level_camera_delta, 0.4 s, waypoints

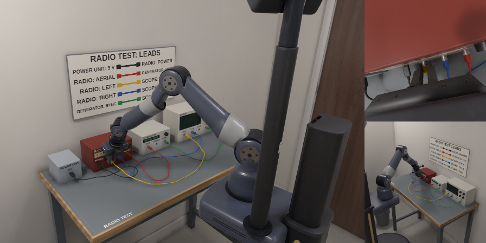R -306 694 1210, -30 90 33, 74 0 67, 13. Base. Camera 744, 1 37 93, 100 -4 0

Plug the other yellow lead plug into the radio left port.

R501500500500500500518 B500500500
